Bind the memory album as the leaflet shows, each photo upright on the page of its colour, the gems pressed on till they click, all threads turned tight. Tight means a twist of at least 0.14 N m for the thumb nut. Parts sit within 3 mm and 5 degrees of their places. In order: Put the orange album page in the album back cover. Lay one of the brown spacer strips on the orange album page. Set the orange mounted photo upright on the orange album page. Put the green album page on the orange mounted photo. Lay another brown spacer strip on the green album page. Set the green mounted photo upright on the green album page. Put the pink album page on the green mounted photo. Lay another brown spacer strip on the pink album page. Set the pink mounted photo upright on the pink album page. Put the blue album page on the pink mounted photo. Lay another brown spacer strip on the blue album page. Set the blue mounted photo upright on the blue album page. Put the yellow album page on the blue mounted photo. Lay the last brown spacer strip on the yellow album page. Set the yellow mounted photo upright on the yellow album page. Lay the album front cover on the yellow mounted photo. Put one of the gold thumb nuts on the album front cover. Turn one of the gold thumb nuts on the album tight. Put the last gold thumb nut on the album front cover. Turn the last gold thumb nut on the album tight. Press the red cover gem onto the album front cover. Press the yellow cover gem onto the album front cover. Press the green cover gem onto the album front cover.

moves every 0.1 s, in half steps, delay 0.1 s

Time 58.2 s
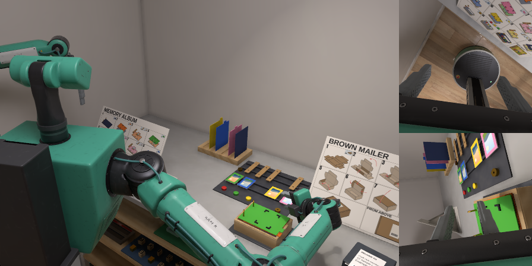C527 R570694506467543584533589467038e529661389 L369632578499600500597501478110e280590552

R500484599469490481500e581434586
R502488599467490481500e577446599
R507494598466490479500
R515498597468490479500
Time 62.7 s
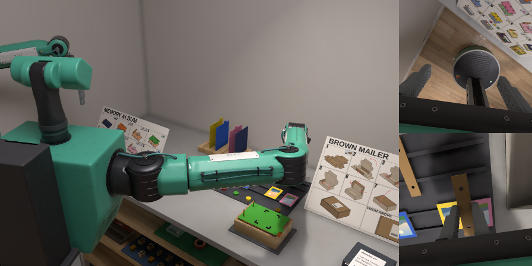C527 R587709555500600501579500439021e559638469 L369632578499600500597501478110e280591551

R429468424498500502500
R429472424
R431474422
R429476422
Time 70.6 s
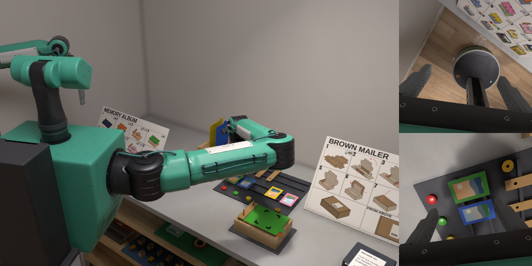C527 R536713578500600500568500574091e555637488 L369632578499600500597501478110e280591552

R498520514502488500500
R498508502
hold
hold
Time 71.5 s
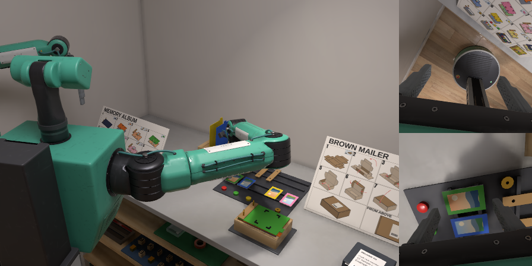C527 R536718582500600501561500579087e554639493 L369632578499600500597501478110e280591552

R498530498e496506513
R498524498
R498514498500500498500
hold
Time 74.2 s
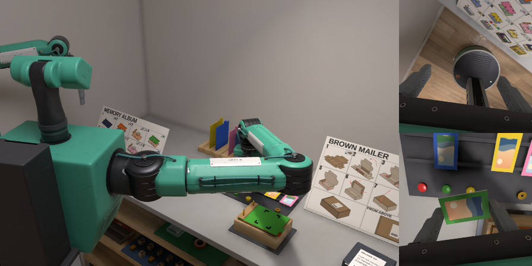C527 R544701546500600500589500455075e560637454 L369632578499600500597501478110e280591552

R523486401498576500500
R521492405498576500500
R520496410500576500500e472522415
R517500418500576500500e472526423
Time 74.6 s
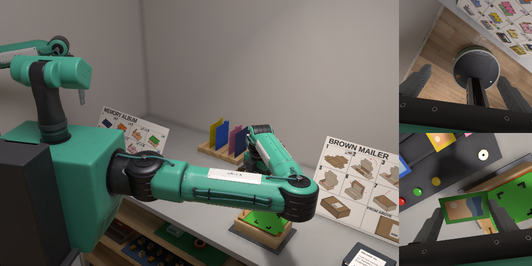C527 R550698525500600499551500414075e556641433 L369632578499600500597501478110e280591552

R515504427500576500500
R512510435498574500500
R511516442498574502500
R509518452500574500500
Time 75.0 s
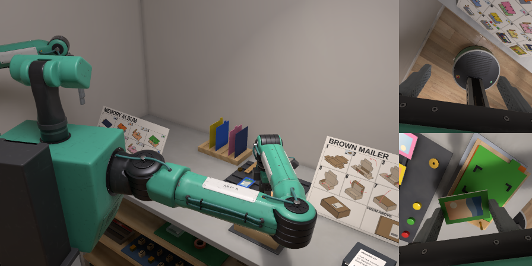C527 R554700509499600499496499400075e550646417 L369632578499600500597501478110e280590552

R506522463500570500500e483508468
R504528473500558500500e487510480
R501530484498540500500
R499526492500522500500
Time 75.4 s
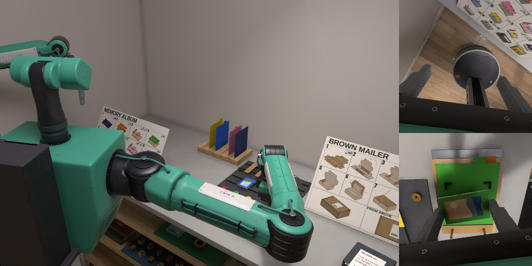C527 R556705501499600499448499414075e546648409 L369632578499600500597501478110e280591552

R497522494
R498508498
hold
hold
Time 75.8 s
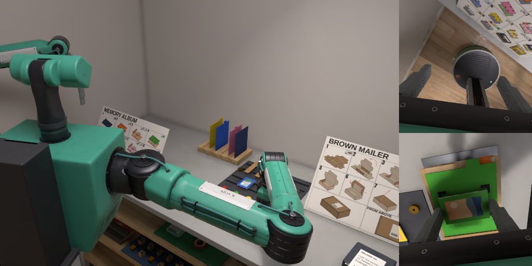C527 R556710500499600499440499420075e546647408 L369632578499600500597501478110e280590552

hold
R498500498
R498502498500502500500
R497506496
R497508496498502500500
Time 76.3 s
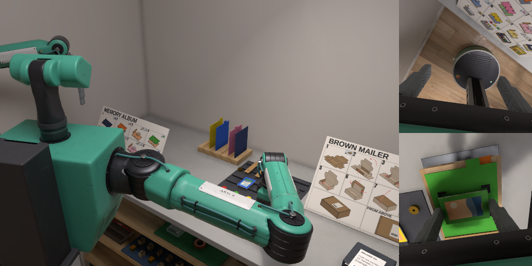C527 R556710500499600499440499420075e546647408 L369632578499600500597501478110e280590552

R498506498
R498504498
hold
hold
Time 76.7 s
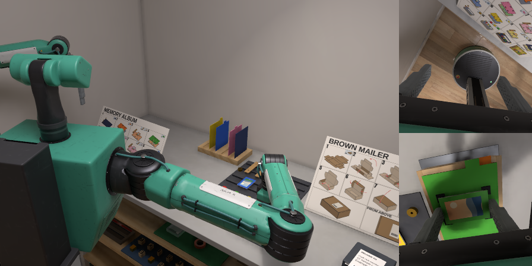C527 R556712499498600498439498421075e546647409 L369632578499600500597501478110e280590552

hold
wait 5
R496498499500502498500
R496500499
hold
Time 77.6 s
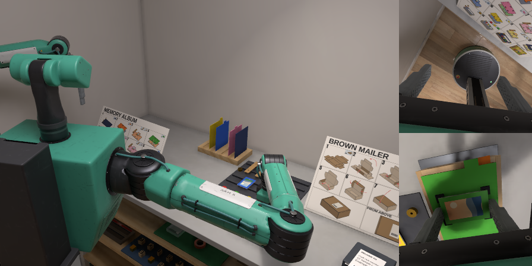C527 R555712499499600498439498421075e546647408 L369632578499600500597501478110e280590552

R500500500
R500500500
R498500498500500500500
hold
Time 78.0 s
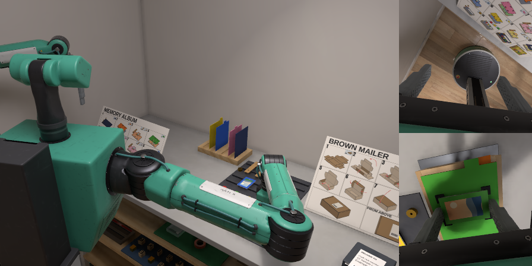C527 R556713500499600498439498421075e546647409 L369632578499600500597501478110e280590552

R498498498
hold
R498498498500500500510
R498498498500500500508
hold
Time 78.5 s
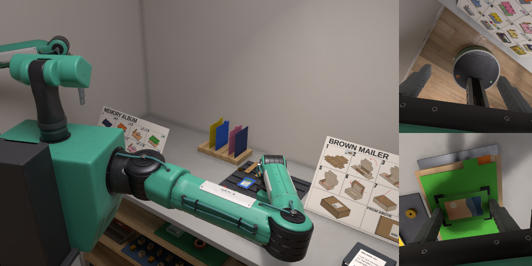C527 R555713499499600498439498421083e546646409 L369632578499600500597501478110e280590552

hold
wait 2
R498488502
R498476511500496498460
R495462533501488494460
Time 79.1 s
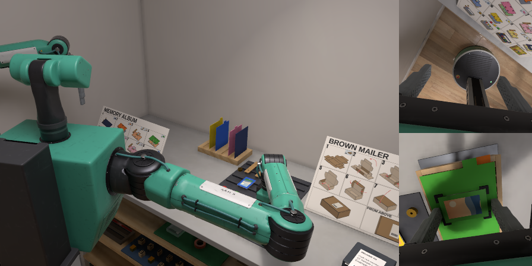C527 R555711500499600498439498421082e546646409 L369632578499600500597501478110e280590552

R493452556501480492460
R490448580500474490475
R489452597502470488500
R488456603504466485500
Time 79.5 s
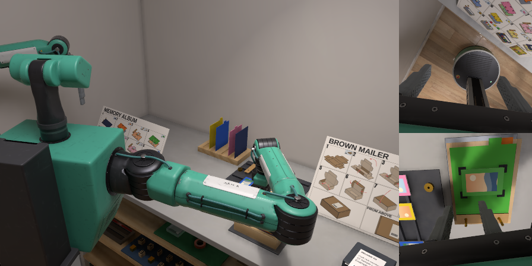C527 R554702514506600499452502412043e551644419 L369632578499600500597501478110e280590552

R488460605504464485500
R489462607504464485500
R487464607501466484500
R485466608503466483500e513472605
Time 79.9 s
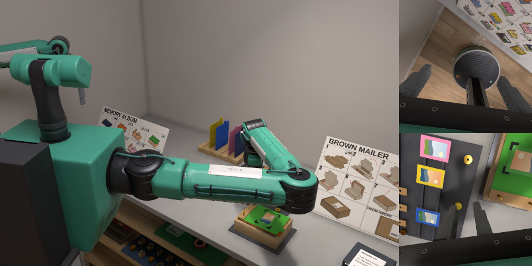C527 R552694537516599504477508403026e558639440 L369632578499600500597501477110e280590552

R485468610504464485500e506466602
R487468609504464485500
R485470610503462483500
R483474610503464483500 L498498498
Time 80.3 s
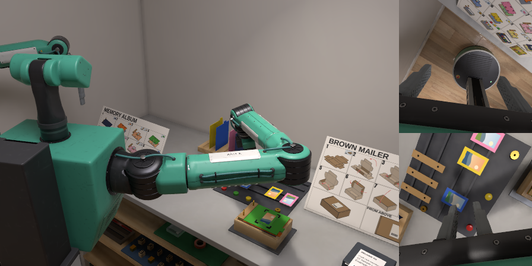C527 R549688561525596511505510401026e560632462 L369632578499600500597501478110e280590552

R485474610503464483500
R485476610504462485500e480476592
R483478610504462485500
R483478612503462483500
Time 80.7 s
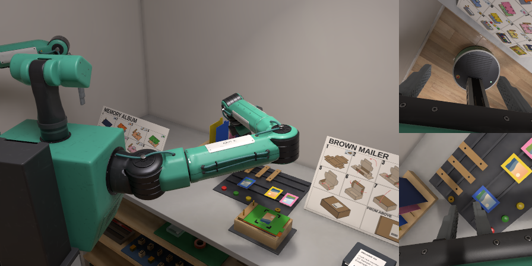C527 R545683585531593521533510406026e556627482 L369632578499600500597501478110e280590552

R481480612503462483500
R481484612503462483500
R481486612505462483500e461490583
R481490608506462485500
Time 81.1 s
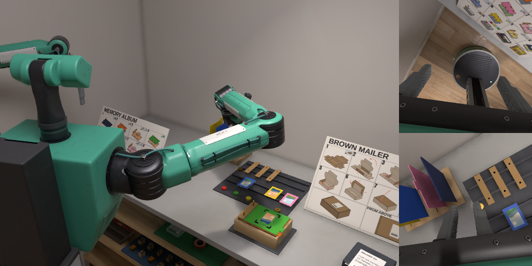C527 R541680610534589531559506419026e549625501 L369632578499600500597501478110e280590552

R482494602504464485500
R485504581502472488500
R489512556503480491500
R494512527503488495500
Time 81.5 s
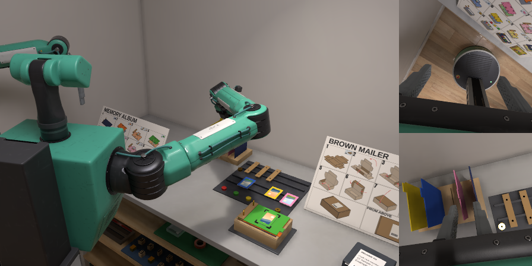C527 R537680630534585541577500436026e541624516 L369632578499600500597501478110e280590552

R499510506
R502506498
hold
R500498498
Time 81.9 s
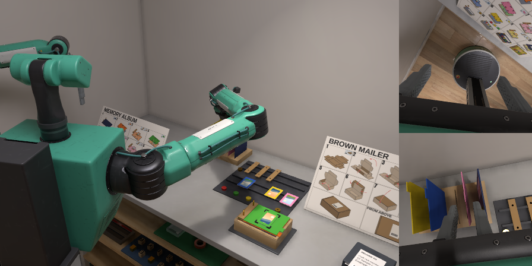C527 R537682632533584543579500438026e539626518 L369632578499600500597501478110e280590552

hold
hold
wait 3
R502506502500500500496
R507516507
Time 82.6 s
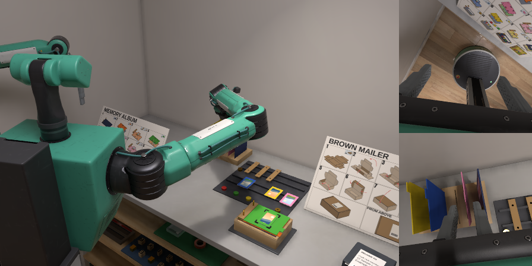C527 R537682632533584543579500438024e539626518 L369632578499600500597501478110e280590552

R510530513500500502500
R513538518
R515540518
R513534516
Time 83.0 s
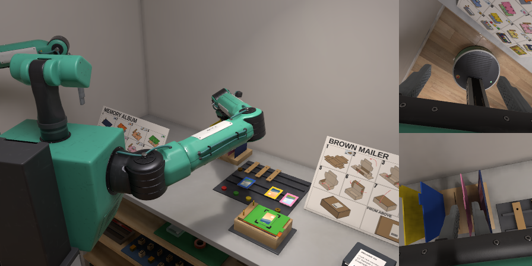C527 R540689636533584543579501438022e538629520 L369632578499600500597501478110e280590552

R510524511500498500500
R505512505
R502504502
hold
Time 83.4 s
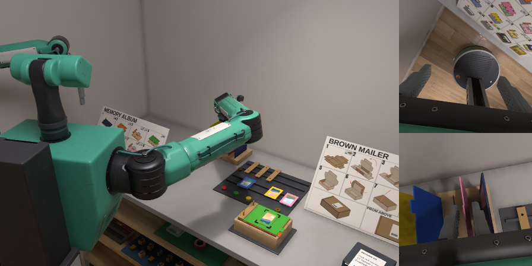C527 R541694638532584543579501439022e536633523 L369632578499600500597501478110e280590552

hold
R500498498502500500478
hold
hold
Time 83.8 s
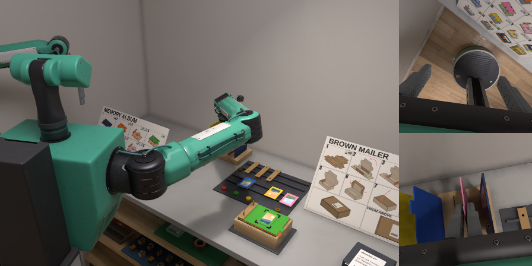C527 R542695639532584544579501439002e536633523 L369632578499600500597501478110e280590552

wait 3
R497488496
R497476496
R500452498
R502430498e494468503
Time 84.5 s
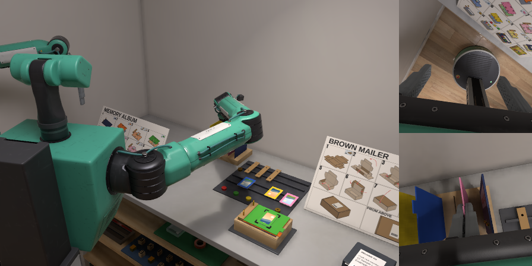C527 R541693638532584544579501439001e536632523 L369632578499600500597501478110e280590552

R502408498
R499394496
R499388496
R499390496
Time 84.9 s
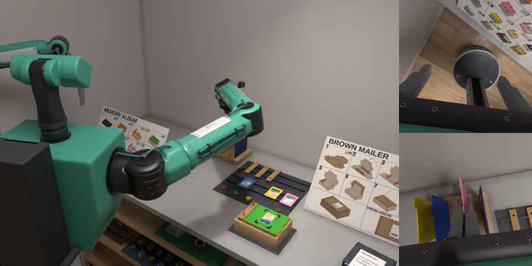C527 R542675638532584544579501439001e536624522 L369632578499600500597501478110e280590552

R502398486503500504500
R502412471505500507500
R507436444510500515500
R509464420515500520500
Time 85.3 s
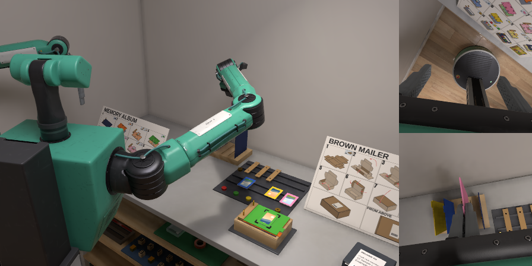C527 R542653636530584545579505439001e537616518 L369632578499600500597501477110e280590552

R513486403520502525500e569520384
R514502397523500529500e565532374
R514512395523500531500e557544372
R514518395523500531500e546550367
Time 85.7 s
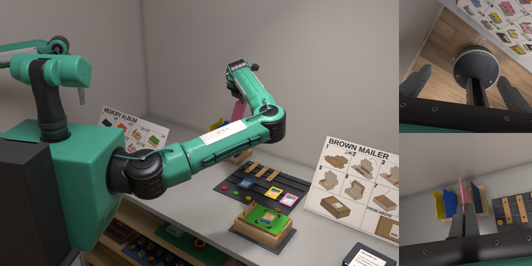C527 R545649617516581557576527441001e551620495 L369632578499600500597501478110e280590552

R514522397523500529500
R514526397523500529500
R514526399522500527500
R514528399520498527500
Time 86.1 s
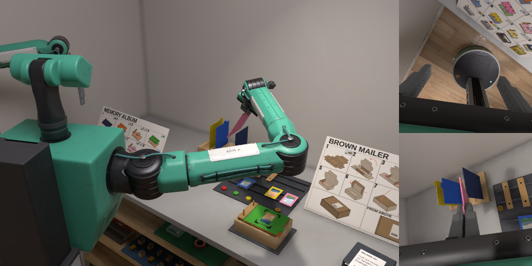C527 R549654595499572569567552447001e559630466 L369632578499600500597501478110e280590552

R514530399520498527500
R514530399520500525500
R514534397518500525500
R514534399518500523500e464530386
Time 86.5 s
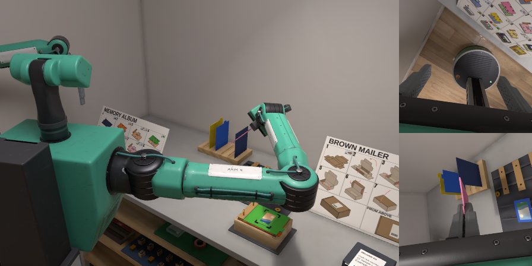C527 R552660574487559579555571457001e558638438 L369632578499600500597501478110e280590552

R515534400518500522500e460534399
R514534399518498522500e452542400
R512534399515498520500e450544413
R513536401515500520500e444554418
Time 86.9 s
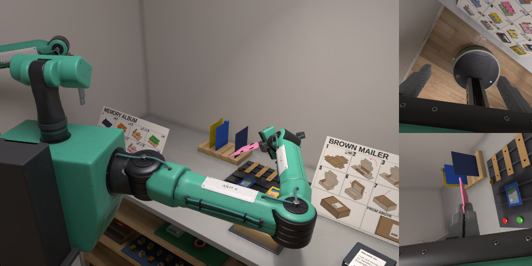C527 R556667552478545586542584467001e549645414 L369632578499600500597501477110e280590552

R512538399513500518500e440562427
R513534401513500516500e437562435
R512538399510498515500e436558443
R512540399510498513500e433558448
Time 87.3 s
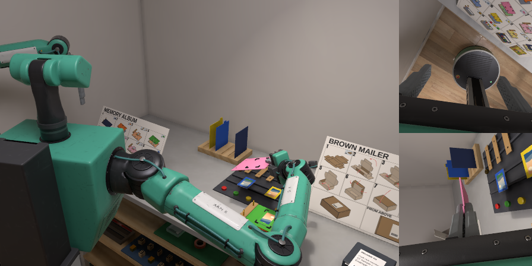C527 R560675531473533590530592476001e536658397 L369632578499600500597501478110e280590552

R511538401509500509500e434548454
R509540401507500507500e437540459
R507538406503500508500e444530466
R507538416503500506500
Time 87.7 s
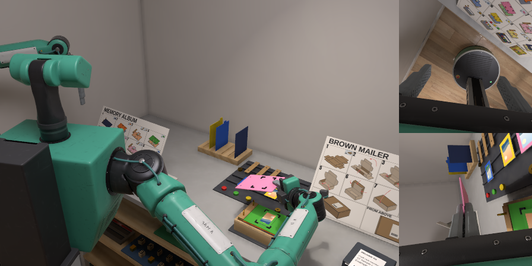C527 R563684510470524592523596482001e522669386 L369632578499600500597501478110e280590552

R505534441
R500530464
R499522484
R499512494
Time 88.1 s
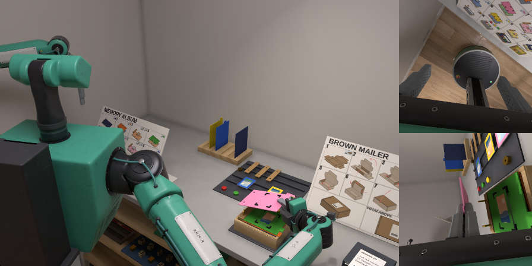C527 R564692496470522593520597484001e514673382 L369632578499600500597501478110e280590552

hold
hold
R498498500
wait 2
R498498498
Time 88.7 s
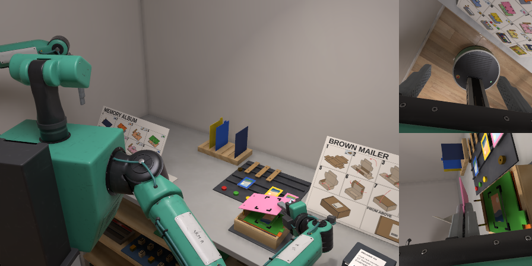C527 R564694496470522593520596483001e514673382 L369632578499600500597501478110e280590552

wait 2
R498500498
R497506496
R497510496
R497514496502500500500
R498514498
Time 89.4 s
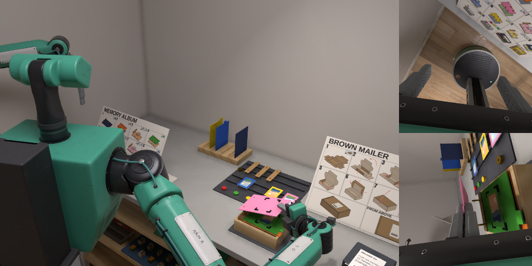C527 R564696496470522593520597483001e513674382 L369632578499600500597501478110e280590552

R498512498
R498510498
R498510498e504494499
R498508498e506486497
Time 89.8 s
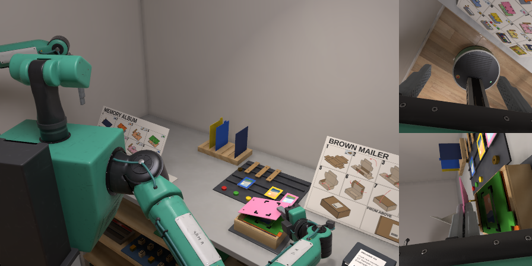C527 R564699495470522593520597484001e513675382 L369632578499600500597501478110e280590552

R498504498e508482497
hold
hold
hold
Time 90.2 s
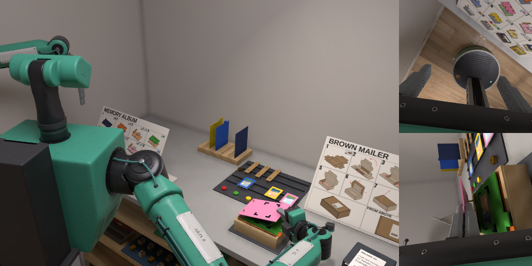C527 R564700495470522593520597484001e514672382 L369632578499600500597501478110e280590552

R498502498
R498506498500500500540
R498510498500500500540
R498510498500500500528
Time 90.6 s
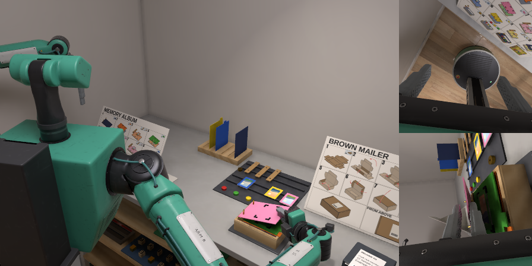C527 R564702495470522593520597484025e514673382 L369632578499600500597501478110e280590552

R498506500
R500502498
R505498493
R510496488
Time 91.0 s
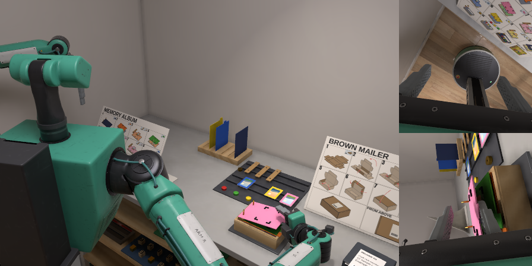C527 R564703495470522593520597484042e514673382 L369632578499600500597501478110e280590552

R519494481
R526494476
R523494478
R516496485
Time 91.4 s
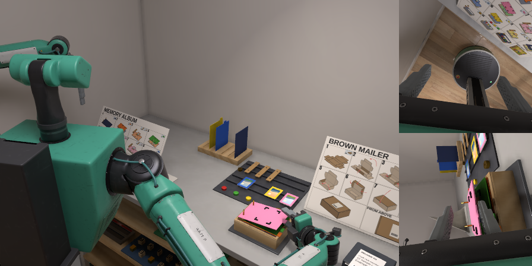C527 R569703491470522593520597484042e515672383 L369632578499600500597501478110e280590552

hold
R500498498
hold
hold
R498484502498500498496
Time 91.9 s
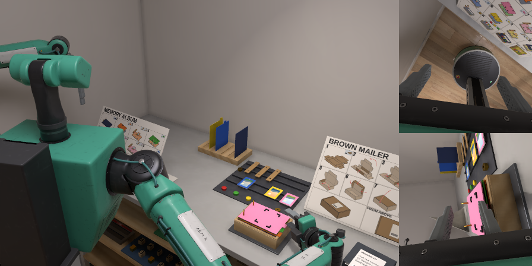C527 R571703490470522593520597484042e516672383 L369632578499600500597501478110e280590552

R500470510495498497500e508486501
R500458528489496494500
R502454548482494489500
R503456570473492484500
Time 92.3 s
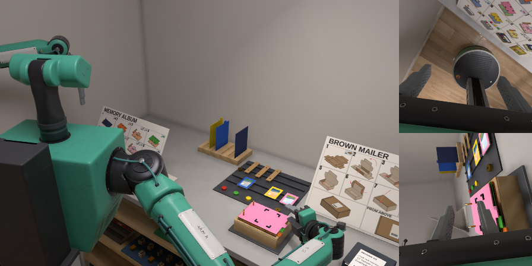C527 R571697493469526591523595480038e518668383 L369632578499600500597501478110e280590552

R505466584469490481500e576424545
R507476592469490481500e581430562
R507484594469490481500e578432573
R505490598467490481500e576440585
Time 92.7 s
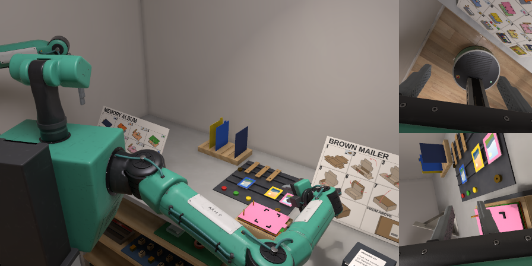C527 R572691510468549581537585463038e534653393 L369632578499600500597501478110e280590552

R506498600467490481500e575454602
R506504600469490481500
R505510598469490481500
R508516600467490481500
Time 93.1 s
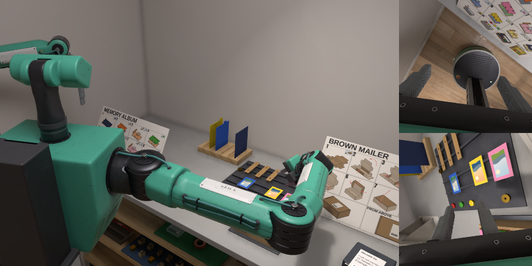C527 R574691532471571564551568448038e549642414 L369632578499600500597501478110e280590552

R508520600467490481500
R507524598468490479500
R507528594468490479500
R508532592466492479500e514492650
